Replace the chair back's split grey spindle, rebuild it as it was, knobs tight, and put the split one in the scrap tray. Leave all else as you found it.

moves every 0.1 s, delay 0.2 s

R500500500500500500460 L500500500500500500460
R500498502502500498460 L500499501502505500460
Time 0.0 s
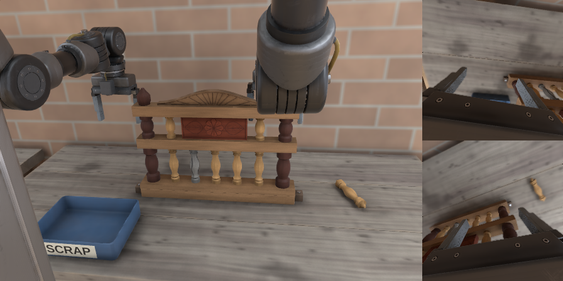C524 R536573447500600500597500475110e527528370 L431579470500600500597500475110e408531396

R501496506504500496460 L500497502504513501460
R501491510506500493500 L499493503508526503460
R501485513509500491500 L499490504512538505469
R500478515513500487500 L499488505515547508500
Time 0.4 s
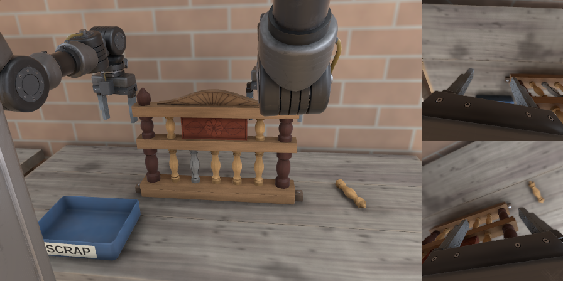C524 R537572448504600503597497475110e528528370 L431578471499600504593502464074e408531395

R499473516517500483460 L499487506516550511500
R498468516520499481467 L499485507515550515500
R497465516521499480500 L499485507514549518500
R497463516522499480500 L500485507514548520500
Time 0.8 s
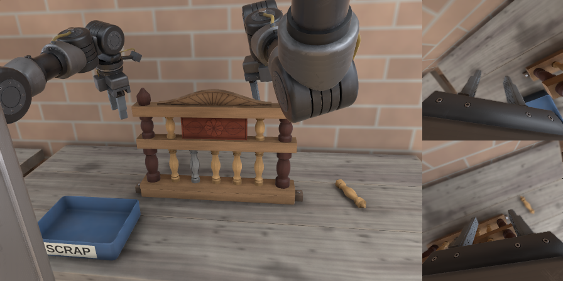C524 R536563455524594523595483473061e535528368 L430573473496597526551524418050e401534391

R496462516523499482500 L500485506513548522500
R495462513524497486500 L500483506513546525500
R494461510524495491500 L500482506513545527500
R495464507524493497500 L500482506512544530500
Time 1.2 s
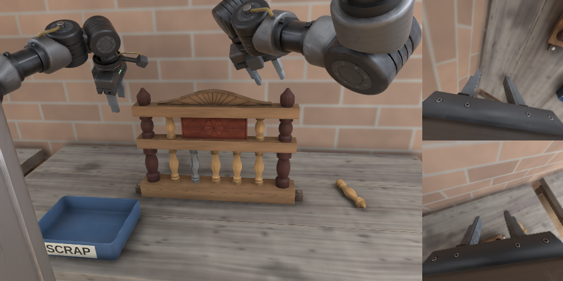C524 R535548461545573550589468466050e556518372 L430567475493588548479545413050e386533393

R494468505523491503500 L502481506511542532500
R494476500520489509500 L502481506510540533500
R495482495517487515500 L503480505510541534500
R495489488513484520500 L504480504509540535500
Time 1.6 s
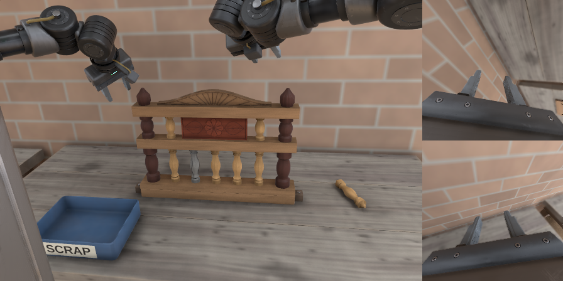C524 R532533463538550578593481467050e576492381 L431558478493573568413529460050e366516412

R495493484511482523500 L505479503508539535500
R496496480507482524500e537497455 L508479501506539535500
R498497477503482524500e536489455 L509479499505541535500
R499499476496484520500e533475465 L511480497504543533500e499437529
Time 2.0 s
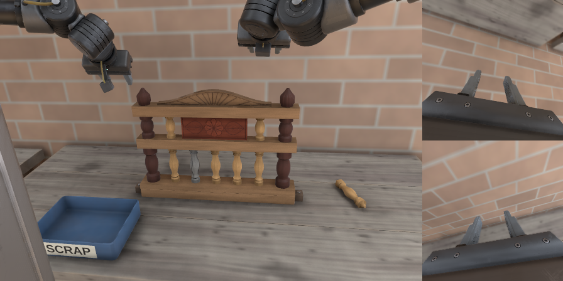C524 R530531458509544589599509486050e587487374 L432551479499564577401489508050e363499424

R501502476487486515500 L512480496502545531500e496435523
R503503477479489507500 L514483493501546528500
R506503479472492501500 L517482490500548524500
R508504480470495496500 L519483484499550521500
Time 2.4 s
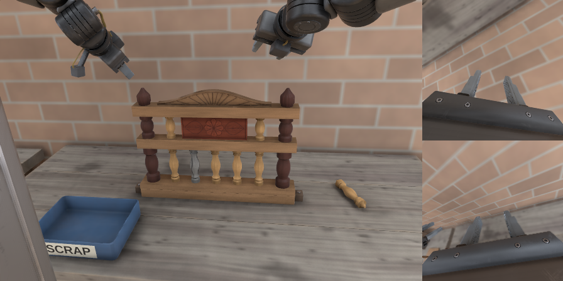C524 R531531448479551584594534503050e600478360 L437543477517563575437448558050e362475436

R511503483470497493500 L522483480499552519500
R511502485470498490500 L523486474498551520500
R512501487470498488500e475460543 L523488469498549523500
R512500488471499488500e469464543 L521491465496547527500
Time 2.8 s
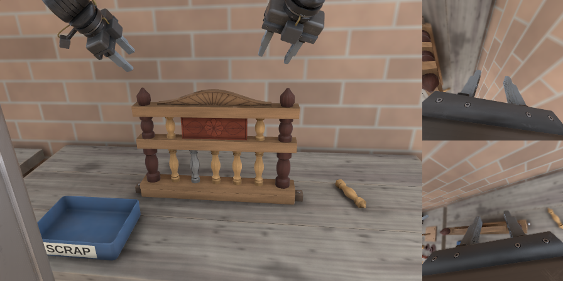C524 R534532440477580556596529497050e601460367 L445536471543573553506439579050e357457437

R512499488472499488500e467470540 L518494462494544532500
R511498489475500489500 L515495459492541535500
R509497491480500491500 L513496458490540536500
R506498492485500494500 L510497463490533531500
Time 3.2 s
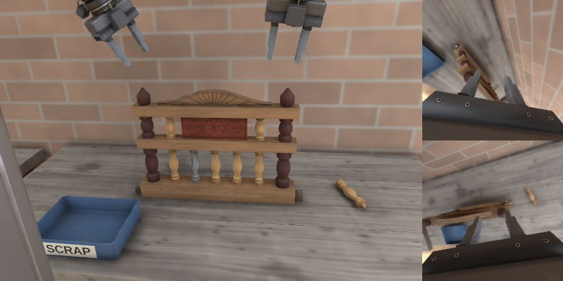C524 R538533435491597521599511491050e591446382 L452533457535591521572460556050e371441442

R503497495489499495500e482488515 L507497472492524523500
R501498497493499497500e486490511 L504498483495514513500e541490494
R499498500497500498500 L501500493497506505500
hold
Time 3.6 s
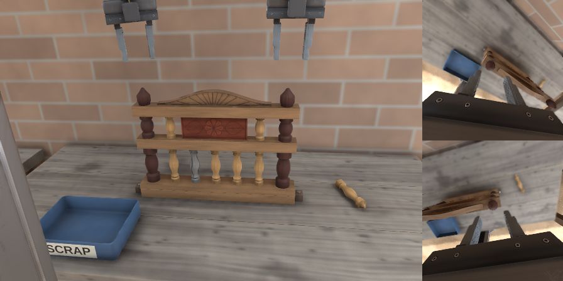C524 R541532432499600501599501490050e582441390 L456532444502600502598498522050e401429443

hold
hold
hold
hold
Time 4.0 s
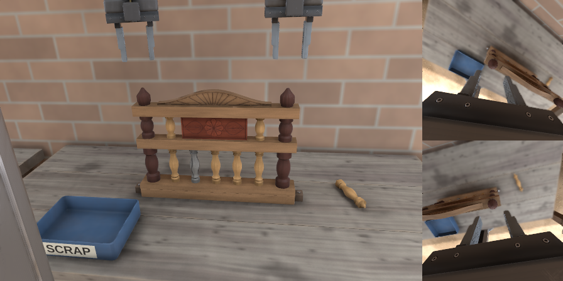C524 R540531432500600500599500489050e580440392 L456532443500600500598500519050e405428442

R500500499
L500499499
hold
R500500500
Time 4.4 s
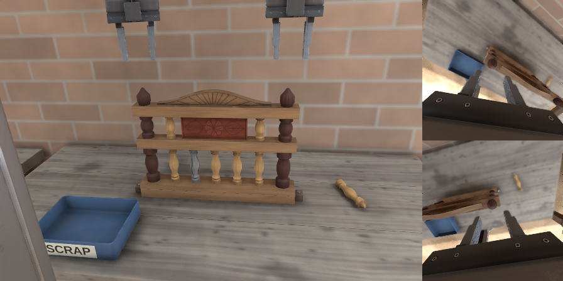C524 R541532432500600500599500489050e580440392 L456532443500600500598500519050e405428442

L501500500
hold
R500501500 L500501500
R500506500e500506500 L499506500e500506500
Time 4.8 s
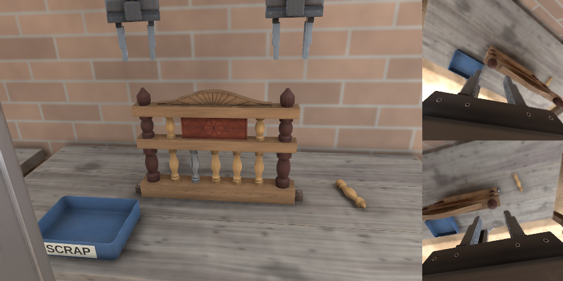C524 R541532432500600500599500489050e580440392 L457532443500600500598500519050e405428442

R500514500e500514500 L499515500e500515500
R500522500e500522500 L500523500e501523500
R500525500e500525500 L501525500e501525500
R500524500e500523500 L501523500e500523500
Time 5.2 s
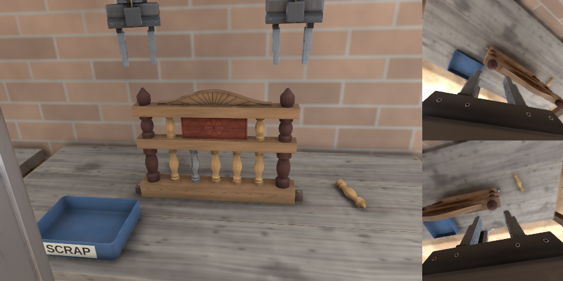C524 R541537432500600500599500489050e580445392 L456537443500600500598500519050e405433442

R500518500e500519500 L500518500e500519500
R500509500 L499509499e500510500
Re500503500 Le500503500
hold
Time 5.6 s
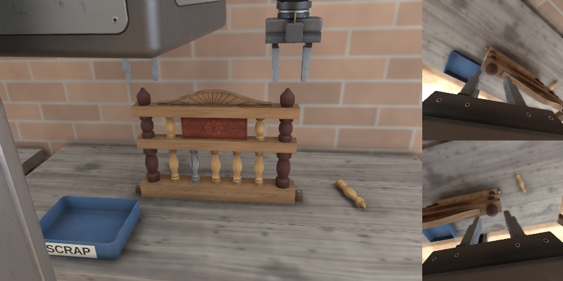C524 R541544432500600500599500489050e580452392 L457544443500600500598500519050e406440443

R499500499
hold
R500500500
R500503500 L500503500
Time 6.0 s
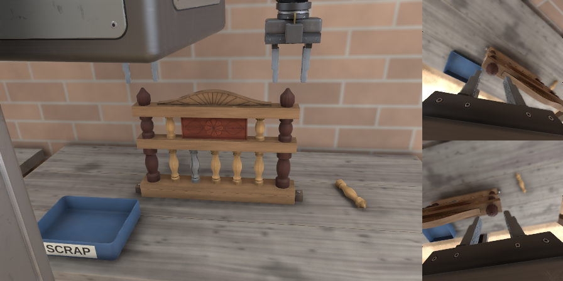C524 R541544432500600500599500489050e580453392 L457544443500600500598500519050e405440443

R500508500 L500508500
R499515500 L500516500
R499523500 L499524500
R499526500 L499526501
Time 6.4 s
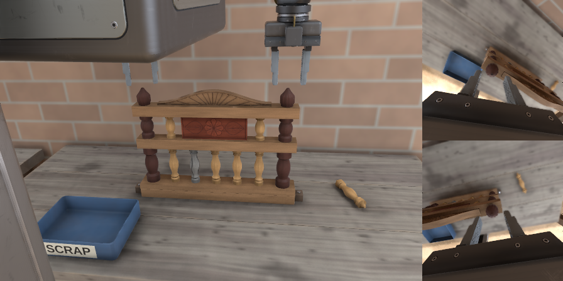C524 R541546432500600500599500489050e580453392 L456546443500600500598500519050e406441443

R500523500 L499522500
R500514500 L500514500
R500506499
hold
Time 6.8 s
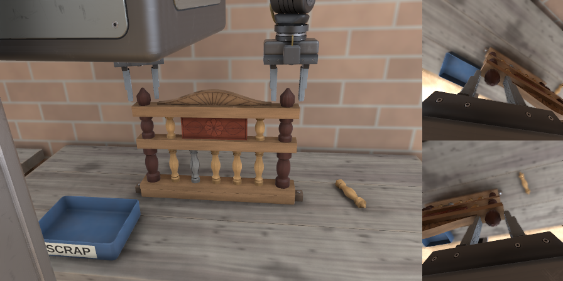C524 R540556432500600500599500489050e579460393 L456556443500600500598500519050e407449444

hold
R500500500500500500460 L500500500500500500460
R500500500500500500460 L500500501500500500460
R500500500500500500460 L500500500500500500460
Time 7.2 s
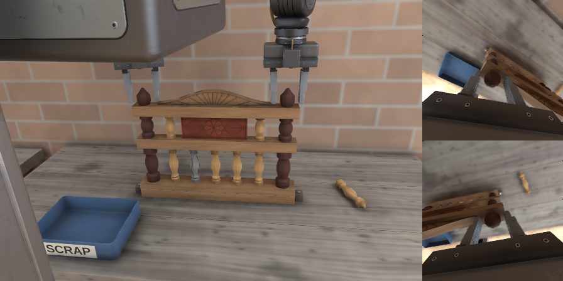C524 R540557432500600500599500489050e579461393 L456556443500600500598500519050e407450444

R500500500500500500467 L500500500500500500460
L500500499501500500466
hold
L501500499500500500500
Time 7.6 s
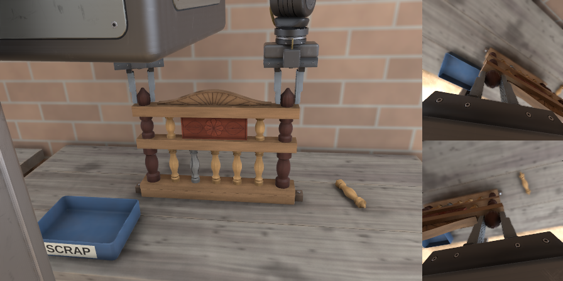C524 R540557432500600500599500489032e579461393 L456557443500600500598500519031e407450444

hold
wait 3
R500500500500488500500 L501500499500488500500
R500500500500475500500 L501500499500475500500
R500500500500460500500e497492502 L501500499500460500500
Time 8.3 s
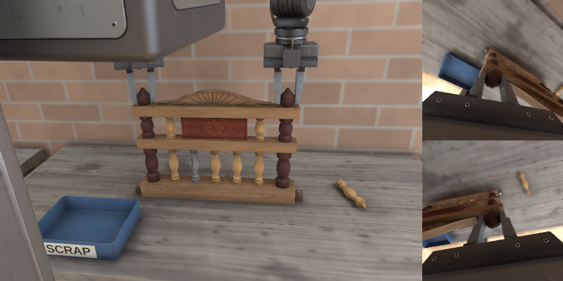C524 R540557432500600500599500489032e579461393 L456557443500600500598500519031e407450444

R500500500500450500500 L501500499500450500500
R500500500500445500500e495489503 L501500499500444499500
R499500500500444500500 L501500499500443499500
R499500500500444500500e495488503 L501500499500444499500e496508501
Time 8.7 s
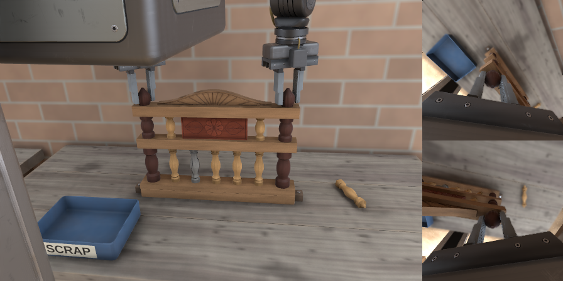C524 R540557432500600500588500547032e577457394 L456557443499600500571500570031e405454445

R499500500500443500500 L501500499500443499500
R499500500500444500500 L501500499500444499500
R499500500500444500500e496489502 L501500499500443499500
R499500500500444500500 L501500500500443500500
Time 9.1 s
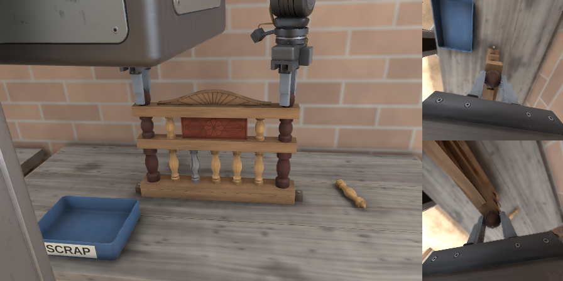C524 R540557432500600500530500595032e576453395 L456557443499600500501500600031e403458445

R499500500500445500500e498496501 L501500500500444500500
R499500500500444500500 L501500500500444500500
R499500500500444500500e502503499 L501500500501443500500e500502500
R499500499500444500500e502503499 L501500500501443500500e501498500
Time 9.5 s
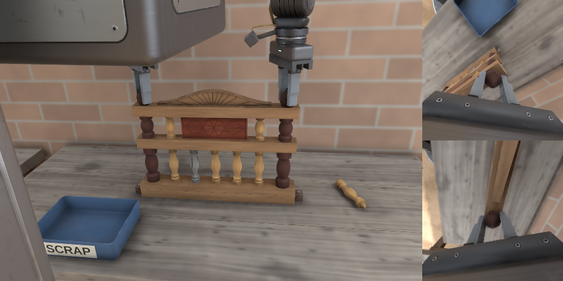C524 R540557432500600500454500589032e574451396 L456556443500600499430500572031e401463445

R499500499500444500500e502504499 L501500500500443500500
R499500499500444500500 L501500500500443500500e501498500
R499500499500443500500e500501500 L501500500500443500500
R499500499500444500500 L501500500500443500500
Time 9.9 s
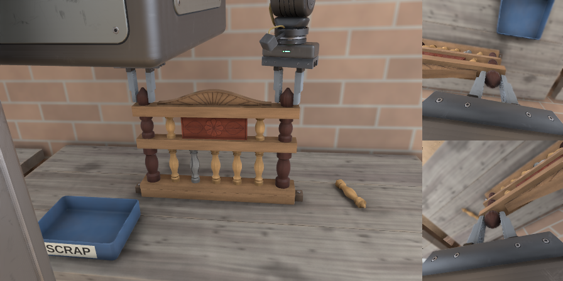C524 R540556432500600500408500540032e575451395 L456556443500600499401500512031e401463445

R500500499499444500500 L501500500500443500500e500500500
R500500499500444500500e500502500 L501500500500443500500e503496500
R500500499500444500500 L501500500500444500500
R500500499500444500500e501503500 L501500500500443500500e500499501
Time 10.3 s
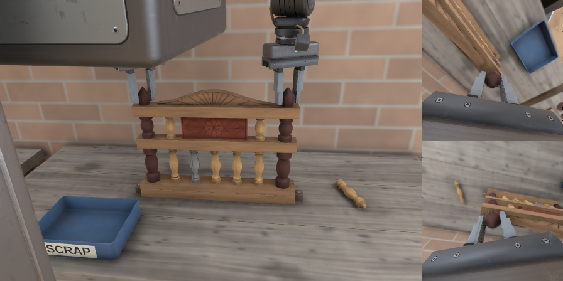C524 R540556432500600500407500463032e574450396 L456556443500600500422500437031e401463445

R500500499500444500500e500502500 L501500500500444500500
R500500500500444500500 L501500500500444500500e502502501
R500500500500443500500e500501500 L501500500500443500500e502498500
R500500500500444500500 L501500500500444500500
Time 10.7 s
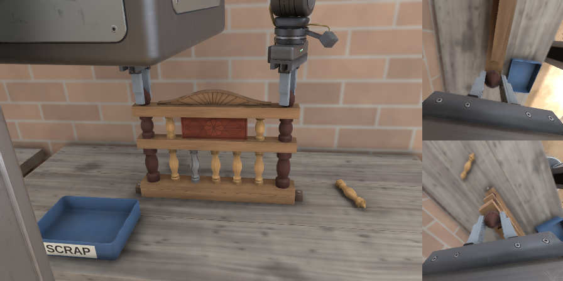C524 R540556432500600500460500409032e575451395 L456556443500600500488500401031e401462445

R500500500500446500500e498499501 L501500500500446500500e500503500
R500500500500454500500 L501500500500454500500
R500500500500466500510 L501500500500466500510
R500500500500482500509 L501500500500482500500
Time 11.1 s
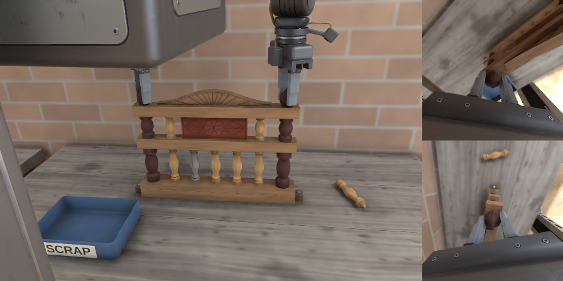C524 R540556432500600500536500407032e574450396 L456556443500600500562500421031e401463445

R500500500500500500500 L501500500500499500500
R500500500500525500500e501503500 L501500499500524500500
R501500500500545500500 L500500499500545500500
R500500499500556500500 L499499500500556500500
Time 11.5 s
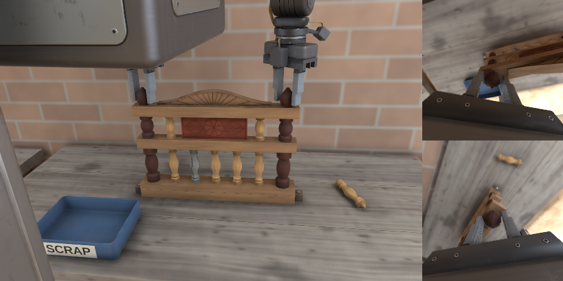C524 R540556432500600500561500421041e573449396 L456556443500600500582500442041e401464445

R500500499500559500500 L499500500500558500500e503489500
R500500500500560500500 L500500500500558500500
R501500501500559500500 L500500500500558500500
R500500500500559500500e503509498 L500499500500558500500e506486499
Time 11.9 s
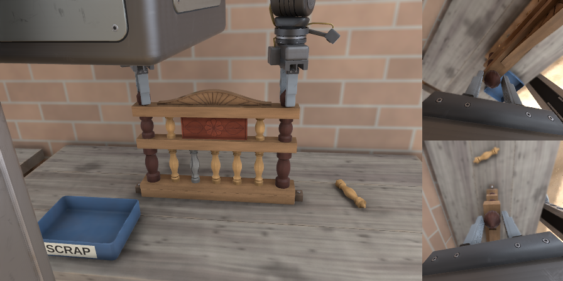C524 R540556432500600500496500400041e576453395 L456556443500600500526500403041e401461445

R500500500500559500500 L500499500500558500500
R500500499500559500500 L500500500500557500500
R500500499500559500500 L499500500500557500500
R499499500500559500500 L500500500500558500500e507487498
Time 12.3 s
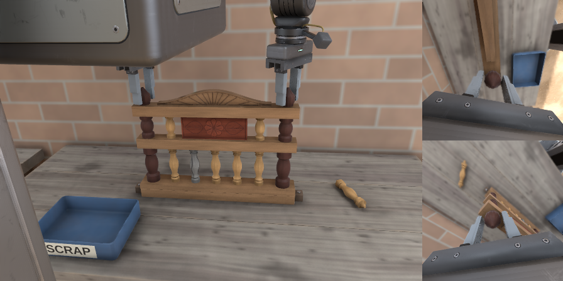C524 R540556432500600500417500444041e578458393 L456556443500600500440500420041e404455445

R500500500500558500500 L500500500500557500500
R500500500500558500500e502508499 L500500499500557500500
R500500499499559500500 L500499499500558500500
R499499500500559500500e499499502 L500499499500558500500
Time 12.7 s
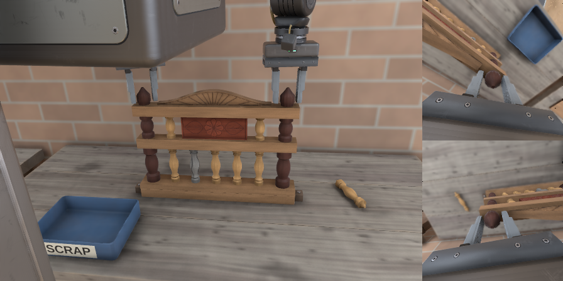C524 R540556432500600500401500512041e579462393 L456556443500600500403500478041e406451444

R500500500500559500500 L499500500500558500500e503495499
R500500500500559500500e500501501 L499500501500558500500
R500501500499559500500e500499501 L499501500500558500500e497502501
R500499500500559500500 L501499500500557500500
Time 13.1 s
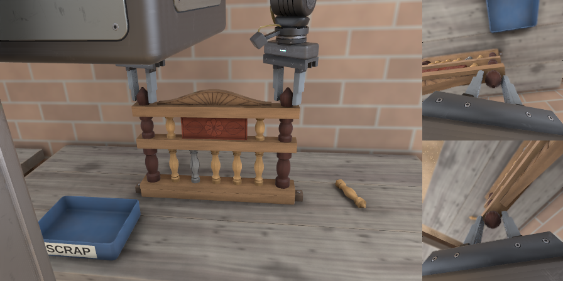C524 R540556432500600500450499587041e580464392 L456556443500600500423500563041e409448443

R500500500500559500500e499498501 L500500500499558500500e500501500
R500500500500559500500e499497501 L500500500500558500500e500501500
R500500500500559500500 L500500500500558500500
R499499500500559500500e499499501 L499500500500557500500e497503501
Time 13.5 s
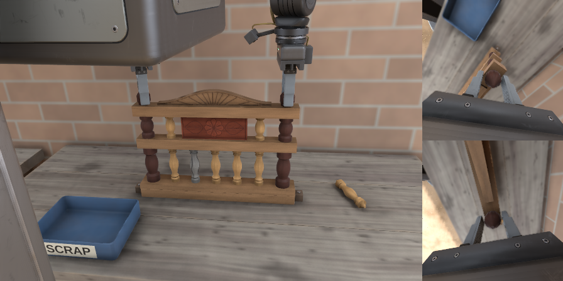C524 R540556432500600500530500596041e579463393 L456556443500600500492500600041e409448443

R500500499500559500500 L500499500500557500500
R500500500500559500500e500502500 L500500500500558500500e500502500
R500500500500559500500e500499500 L500500500500558500500e500500500
R500500500500559500500e499498500 L500500500500558500500
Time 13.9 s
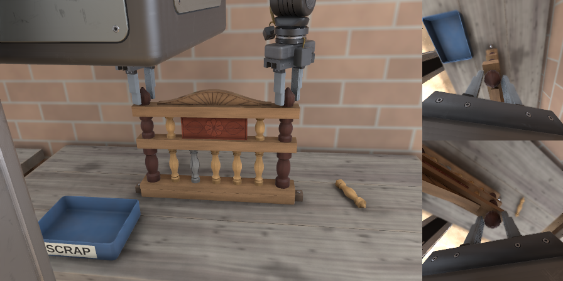C524 R540556432500600500590500543041e579464392 L456556443500600500566500575041e409447443

R500500499500555500475 L500500500500554500475
R500500499500537501500 L500500500500536501500
R500500500500518501500 L500500499500518501500
R500500500500506500500
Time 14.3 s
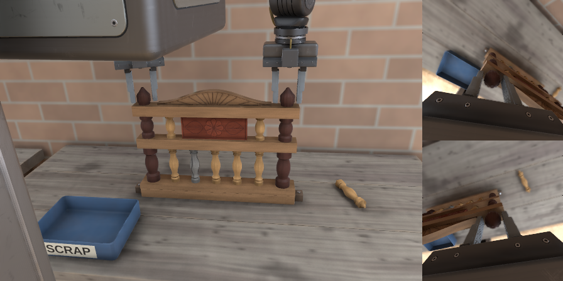C524 R540556432501600500597499474038e579464393 L456556443500600501599500515041e410446443

hold
R500500500500500500500
hold
L501499500500500499500
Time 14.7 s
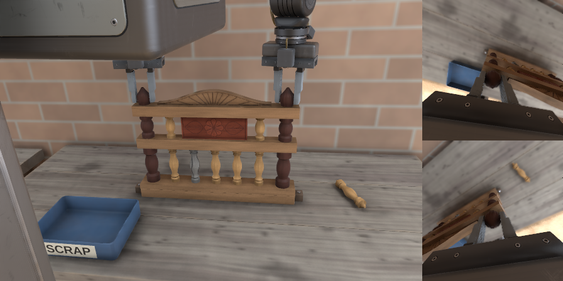C524 R540556432500600500591500458031e580465392 L456557443499600501600501499031e411445443

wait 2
R500500500500488500500 L501499500500488499500
R500500500500474500500e498493502 L501499500500475499500e495502501
R500500500500459500500 L501499500500459499500
R500500500500448500500 L501499500500448499500
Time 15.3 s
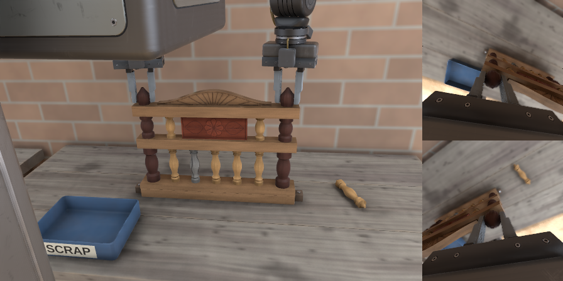C524 R540556432500600500596500474031e579464392 L456557443499600500599501515031e410446443

R500499500500443500500 L501499500500442499500
R500499500500441500500e497487503 L501499500500441499500
R500499500500441500500 L501499500501440499500
R499499500500441500500 L501499500501440499500
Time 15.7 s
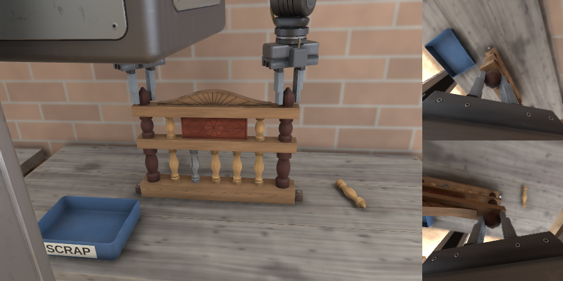C524 R540556432500600500592500538031e579461393 L456556443499600500570501572031e408449444

R499499500500440500500 L501499500501440499500
R499499500500441500500e495487503 L501499500501441499500
R499499500500441500500 L501499500501440500500
R499499500500441500500 L501499499501440500500
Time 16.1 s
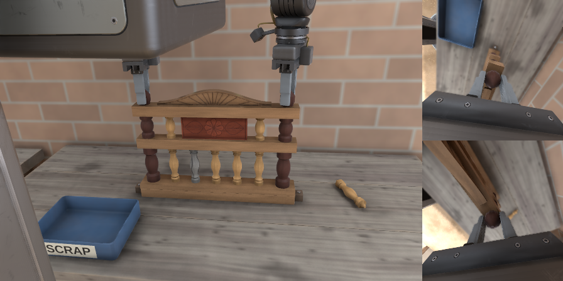C524 R540556432500600500535500594031e578457394 L456556443499600499495501600031e405454445

R499499500500441500500e494488503 L501499499501440500500e496509502
R499500500500440500500 L501499499501440500500
R499500499500441500500e498496501 L501499499501441500500
R499500499500441500500 L501499499501440500500
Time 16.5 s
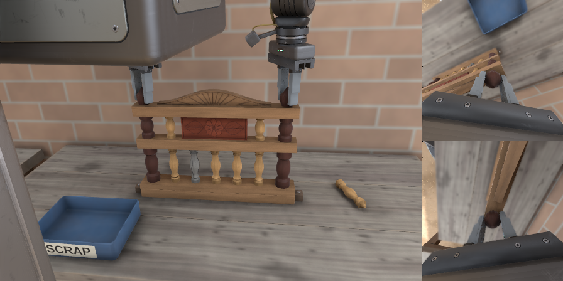C524 R540556432500600500455500589031e575452395 L456556443500600499423500563031e402459445

R499500499500441500500e501503500 L501499499500440500500e498501501
R499499499500441500500 L501499499500441500500e501497500
R499499499500441500500e500501500 L501499499500441500500
R499499499500440500500e500501500 L501499499500441500500e501498500
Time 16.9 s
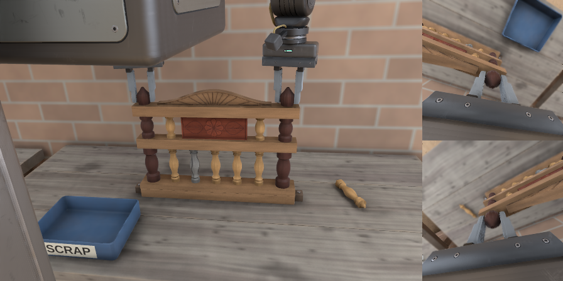C524 R540556432500600500404500527031e575451395 L456556443500600499401500486031e401463445

R499499499500440500500e502501499 L501499499500440500500
R500499499500441500500e500499500 L501499499500441500500e500501500
R500500499500441500500 L501499500500441500500e501498500
R500500499500442500500e500501500 L501499500500441500500
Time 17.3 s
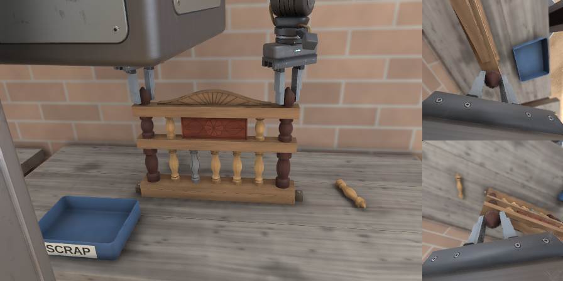C524 R540556432500600500415500447031e575451395 L456556443500600500444500417031e401462445

R500500499500441500500 L501499500500440500500e501498500
R500500499500440500500e502503499 L501499500500440500500e501498500
R500500500500441500500 L501499500500441500500
R500500500500443500500 L501499500500442500500
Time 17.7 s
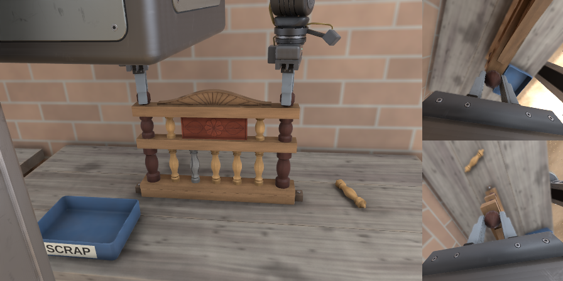C524 R540556432500600500482500402031e574450396 L456556443500600500522500403031e401462445

R500500500500452500500 L501499500500452500500e499506500
R500499500500464500510 L501499500501464500510e502499500
R500500500500482500500 L501499500501482500500
R500500500500500500500 L501499500500499500500
